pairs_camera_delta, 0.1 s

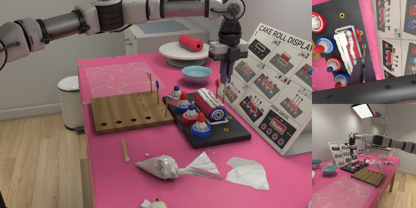R 223 -80 987, 1 89 46, 97 -13 22, 6. Base. Camera 1280, -1 -89 -46

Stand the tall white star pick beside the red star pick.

position x=+0 y=+14 z=+7 rotation rx=+0.0 ry=+0.0 rz=-0.1 grip=-6 | base forward=+0 left=+0 turn_left=+0.0
